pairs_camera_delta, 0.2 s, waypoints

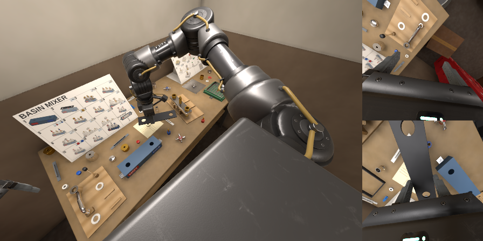R -158 -17 649, 1 61 79, 27 76 -59, 53. L -455 253 324, 0 61 79, -25 77 -59, 110. Base. Camera 643, 0 -61 -79

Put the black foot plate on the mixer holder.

R: position x=-37 y=+39 z=-24 rotation rx=-0.5 ry=-7.9 rz=-10.2 grip=-10 | L: position x=+0 y=+0 z=+0 | base forward=+0 left=+0 turn_left=+0.0
